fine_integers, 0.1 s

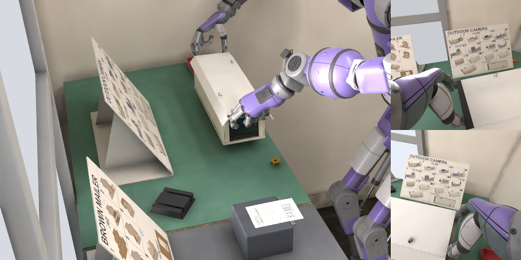R 478 -291 107, 7 40 -92, 99 -12 2, 66, tips 12 6 124, 23 87 126, 7 87 126, -10 40 66. L 483 115 97, 5 -44 -89, -99 -12 1, 66, tips 11 -7 124, 23 -88 126, 6 -87 126, -10 -40 66. Base. Camera 908 1471 959, -17 -83 -53, -97 24 -6
47817,-29137,10696,-21278,-18916,-4657,6568,1184,650,12420,2269,8747,12577,651,8690,12558,-996,4048,6562,48326,11537,9658,20909,-18450,4874,6582,1096,-655,12415,2315,-8751,12592,638,-8722,12563,-993,-4044,6596,0,0,0

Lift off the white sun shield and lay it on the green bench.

47877,-28930,10999,-21067,-18593,-4493,6621,1606,641,12424,2351,8743,12582,647,8709,12561,-1001,4085,6539,48392,11279,10756,20977,-18353,4301,6621,1566,-644,12435,2366,-8750,12492,634,-8740,12566,-995,-4044,6606,3,-19,0
